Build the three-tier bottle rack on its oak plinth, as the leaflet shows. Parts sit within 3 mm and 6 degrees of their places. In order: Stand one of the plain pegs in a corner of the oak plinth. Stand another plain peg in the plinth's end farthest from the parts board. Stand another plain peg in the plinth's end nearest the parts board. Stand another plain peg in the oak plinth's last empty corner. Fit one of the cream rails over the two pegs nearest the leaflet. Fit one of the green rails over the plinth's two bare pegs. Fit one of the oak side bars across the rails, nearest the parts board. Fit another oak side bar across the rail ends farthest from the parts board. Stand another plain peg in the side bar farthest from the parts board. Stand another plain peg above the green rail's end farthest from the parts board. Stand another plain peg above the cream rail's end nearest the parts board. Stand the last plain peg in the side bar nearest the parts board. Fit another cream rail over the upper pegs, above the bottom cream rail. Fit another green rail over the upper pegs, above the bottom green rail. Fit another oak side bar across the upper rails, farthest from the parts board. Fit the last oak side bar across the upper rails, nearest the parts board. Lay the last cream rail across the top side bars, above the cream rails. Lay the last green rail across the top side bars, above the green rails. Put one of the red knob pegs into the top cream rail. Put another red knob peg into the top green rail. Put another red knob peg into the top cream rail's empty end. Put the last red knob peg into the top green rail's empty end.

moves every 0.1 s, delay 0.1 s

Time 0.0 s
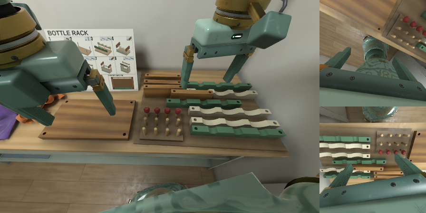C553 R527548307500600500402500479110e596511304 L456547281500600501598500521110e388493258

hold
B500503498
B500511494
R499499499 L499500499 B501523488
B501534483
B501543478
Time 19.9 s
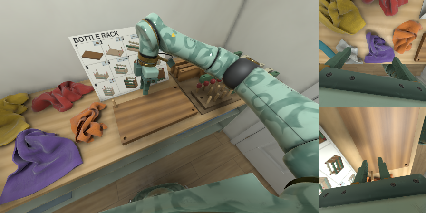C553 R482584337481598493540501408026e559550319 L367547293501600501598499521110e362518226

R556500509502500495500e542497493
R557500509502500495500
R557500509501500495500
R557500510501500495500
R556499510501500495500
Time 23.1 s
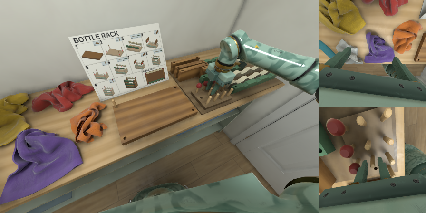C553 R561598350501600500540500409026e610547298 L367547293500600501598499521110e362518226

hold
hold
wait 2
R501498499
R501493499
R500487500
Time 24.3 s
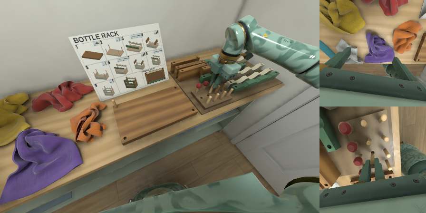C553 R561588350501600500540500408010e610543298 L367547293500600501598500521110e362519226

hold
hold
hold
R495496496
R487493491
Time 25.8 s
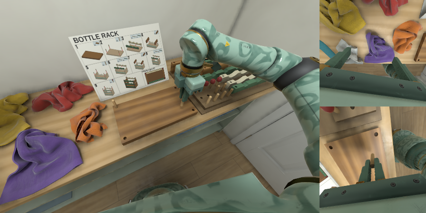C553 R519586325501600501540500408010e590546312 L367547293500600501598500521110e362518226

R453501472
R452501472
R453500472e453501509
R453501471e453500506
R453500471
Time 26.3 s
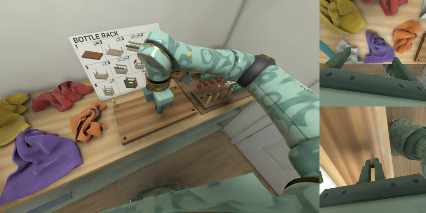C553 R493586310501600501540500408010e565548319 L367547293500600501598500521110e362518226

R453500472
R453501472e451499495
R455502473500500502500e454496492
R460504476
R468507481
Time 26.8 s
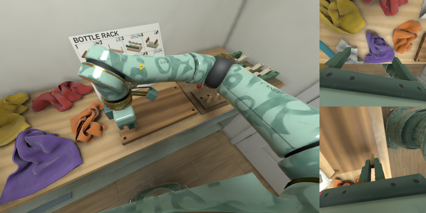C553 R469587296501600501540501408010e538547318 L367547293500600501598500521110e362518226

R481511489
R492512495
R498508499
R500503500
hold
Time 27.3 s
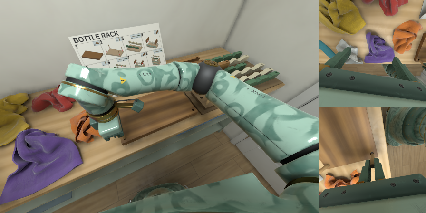C553 R462592291500600501540501409010e529550314 L367547293500600501598500521110e362518226

hold
hold
R501502500
R501504501
R501506501
R500508500
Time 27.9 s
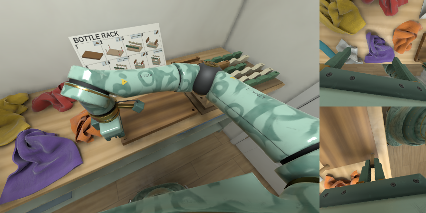C553 R462593292500600501540501409010e529550314 L367547293500600501598499521110e362518226

R500510499
R501512499
R501507500
hold
hold
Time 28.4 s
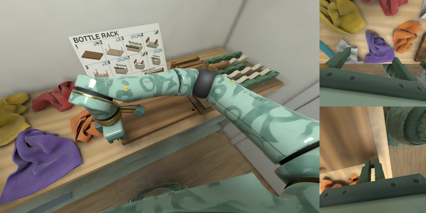C553 R462598292499600501540501409010e530554314 L367547293500600501598499521110e362519226

hold
R501500500499500500516
hold
hold
hold
R500494499
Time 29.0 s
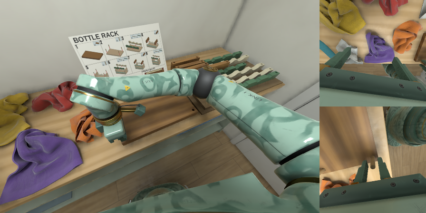C553 R462598292499600500540500409026e530554314 L367547293500600501598499521110e362518226

R500487499
R503478501
R507470504
R519472510
R534484519
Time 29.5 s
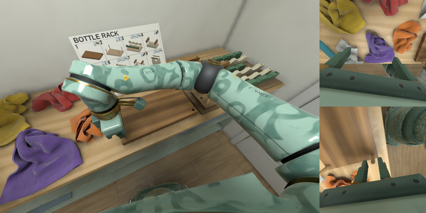C553 R463590293499600500540501409026e531548315 L367547293500600501598499521110e362518226

R544495525
R548499527500500499500
R548500527
R547500527
R548500527501500499500
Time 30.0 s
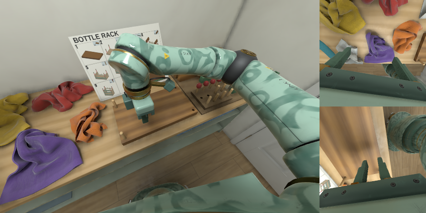C553 R485585305499600500540500408026e554545320 L367547293500600501598499521110e362519226

R548500527
R548500527
R548499527
R547499527
R548499527
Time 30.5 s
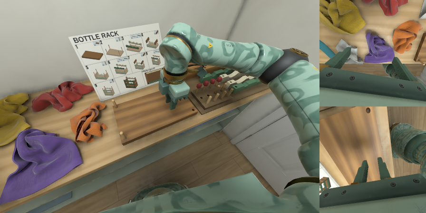C553 R510585319500600501540501409026e581543316 L367547293500600501598499521110e362519226

R547500527
R547499526
R547499527
R547499527501500499500
R547499527
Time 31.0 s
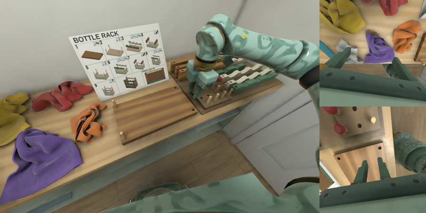C553 R535585334500600500540500409026e601540306 L367547293500600501598499521110e362519226

R547499526
R547499526
R546499526
R543500525
R537502521
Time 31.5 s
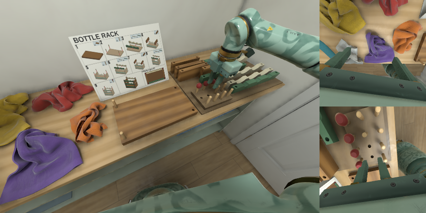C553 R560584348500600500540500409026e611538298 L367547293500600501598499521110e362519226

R526506515
R514511508
R504511502
R500505500500500499500
R500500500
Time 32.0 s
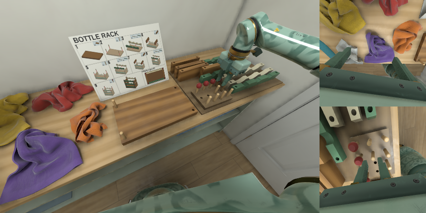C553 R572588354500600500540500409026e613539296 L367547293500600501598499521110e362519226

hold
hold
hold
R499505499
R499511498
R500516498
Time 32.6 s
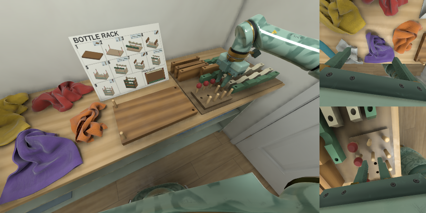C553 R571589355501600500540500409026e613539296 L367547293500600501598500521110e362518226

R500518499
R500516500
R500511500
R500506499
hold
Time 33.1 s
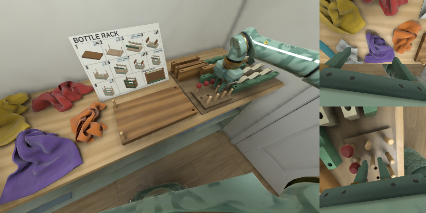C553 R571598354501600500541500409026e613542296 L367547293500600501598500521110e362518226

hold
R500499500500500501474
hold
hold
hold
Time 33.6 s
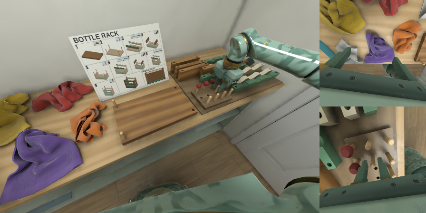C553 R571598354500600500541500409026e613543296 L367547293500600501598500521110e362518226

hold
hold
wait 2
R500498499
R500493499
R500487500
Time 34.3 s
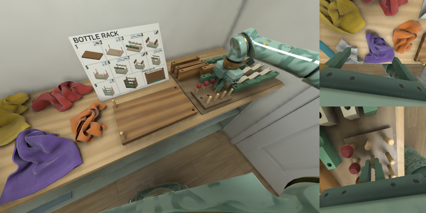C553 R571598354500600500541500409010e613543296 L367547293500600501598500521110e362518226

R500480500
R500476499
R500479499
R500485499
R500493500
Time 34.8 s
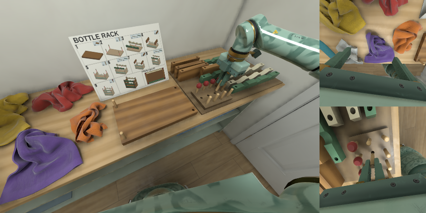C553 R571588354500600500541500409010e613539296 L367547293500600501598500521110e362518226

R500497500
hold
hold
R498492500
R495484501
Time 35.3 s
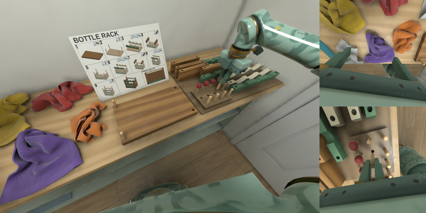C553 R571586354500600500540500409010e613538296 L367547293500600501598500521110e362518226

R486474502
R476468504
R464474507
R455486508
R451496509
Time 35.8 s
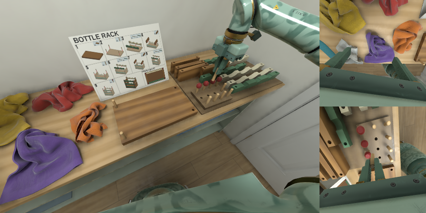C553 R559574357500600500540500409010e606533302 L367547293500600501598500521110e362518226

R450502509
R451510509
R452517509
R454522509
R458524508501500501500
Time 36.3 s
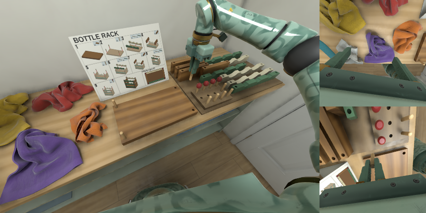C553 R533578362501600500540500409010e587534314 L367547293500600501598500521110e362518226

R466525506
R475524504
R485520502
R494516501
R499509500
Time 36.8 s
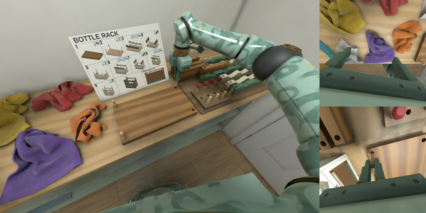C553 R519590365500600501541500409010e574541318 L367547293500600501598500521110e362518226

hold
hold
R501499500
hold
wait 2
R501502499
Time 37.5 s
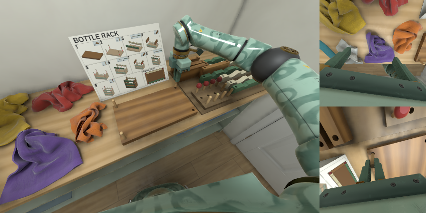C553 R519592365500600501541501409010e574543318 L367547293500600501598499521110e362518226

R501504499500500501500
R501506499
R501508500
R500510500
R500510499
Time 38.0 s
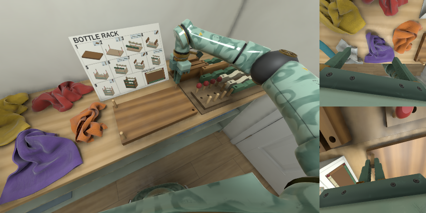C553 R519595365499600501541501409010e574544318 L367547293500600501598499521110e362519226

R500506499
hold
hold
R500500499500500500516
hold
hold
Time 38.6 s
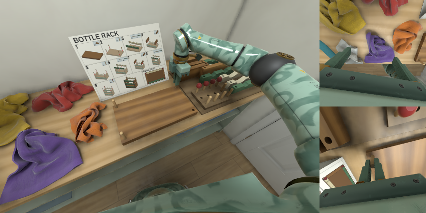C553 R519597365499600501541501409015e574546318 L367547293500600501598499521110e362518226

hold
R500497500
R500490500
R502481499
R509472499
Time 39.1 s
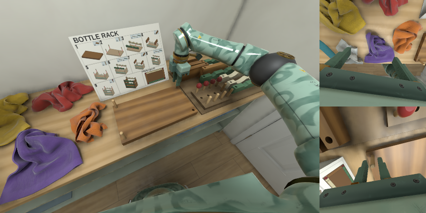C553 R519596365499600501541501409026e574545318 L367547293500600501598500521110e362518226

R518468498
R535477496
R550490495
R558498495500500499500
R558499494
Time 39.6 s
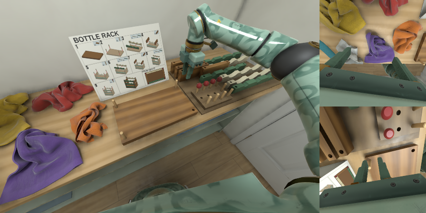C553 R533584363499600501540502409026e586538314 L367547293501600501598499521110e363519226

R557499494
R558499494499500499500
R558500494
R557500494
R551501495
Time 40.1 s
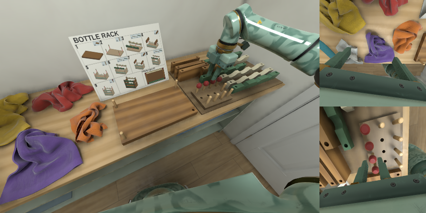C553 R563584360500600501541501409026e606537303 L367547293500600501598499521110e362519226

R542503496500500499500
R526508497
R512512498
R503509499
R500503500
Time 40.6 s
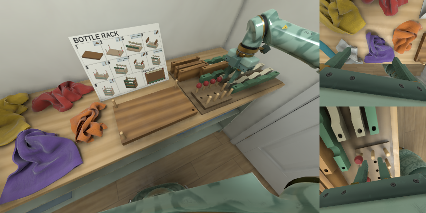C553 R582588359501600500541500409026e614538295 L367547293500600501598499521110e362518226

hold
hold
hold
R500504499
R500510499
R500516499
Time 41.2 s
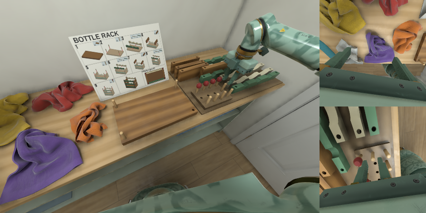C553 R582590359501600500541500409026e614539295 L367547293500600501598499521110e362518226

R500519499
R500516500
R500511500
R500505499
hold
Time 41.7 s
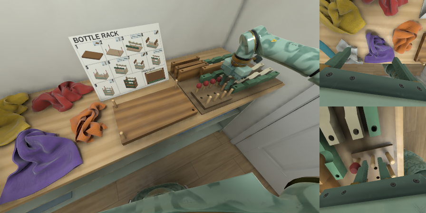C553 R582598359501600500541500409026e614542294 L367547293500600501598500521110e362518226

hold
R500500500
R500500500500500500474
hold
hold
hold
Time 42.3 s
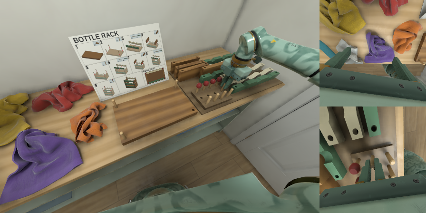C553 R582598358501600500541500409011e614542294 L367547293500600501598500521110e362518226

R500496500
R500490500
R500483499
R500477499
R500477500
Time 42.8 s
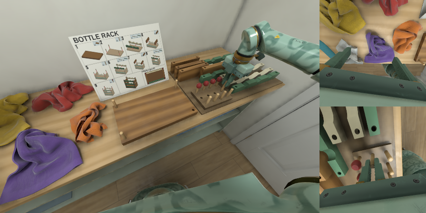C553 R581593358501600501541500409010e614541294 L367547293500600501598500521110e362518226

R500482500
R500489499
hold
hold
hold
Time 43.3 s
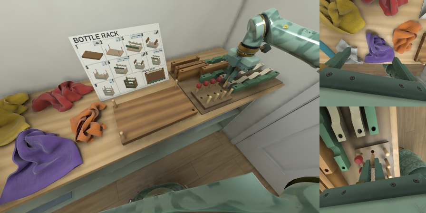C553 R581586358501600500541500409010e614538295 L367547293500600501598500521110e362518226

R497494497
R492487494
R482481487
R472480479
R465480474
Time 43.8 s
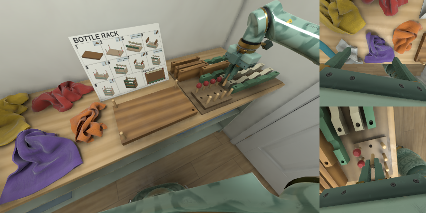C553 R576581355501600501541500409010e614536294 L367547293500600501598500521110e362518226

R462482472
R460488470
R459494469
R459503470
R460511471
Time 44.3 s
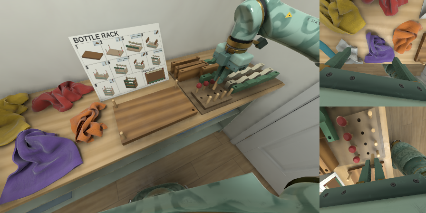C553 R555575340501600501541501409010e612535297 L367547293500600501598500521110e362518226

R463519472
R467525475
R473527480
R480526486500500502500
R490521492
